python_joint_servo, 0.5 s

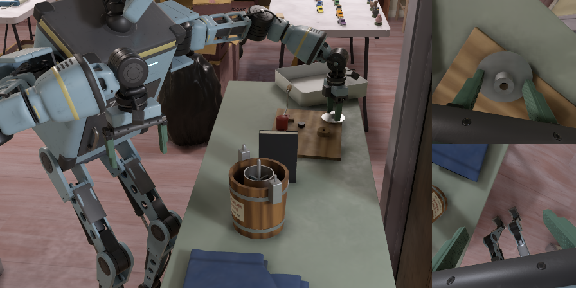R joints 133 50 -82 116 -74 102 -94, 440 -220 307, 0 0 -100, -31 -95 0, 110. L joints 108 83 -103 62 -78 66 -147, 392 713 38, 1 -1 -100, 83 -56 1, 58. Torso joints 365. Base. Camera 1277 -840 902, -60 63 -49, 73 68 -3
right.servo_j([2.323, 0.868, -1.436, 2.017, -1.297, 1.780, -1.639])
right.gripper.move(0.110)
left.servo_j([1.877, 1.446, -1.805, 1.090, -1.365, 1.155, -2.567])
left.gripper.move(0.058)
torso.move(0.365)
base.move(0.000, 0.000, 0.000)

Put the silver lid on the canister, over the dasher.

left.gripper.move(0.001)
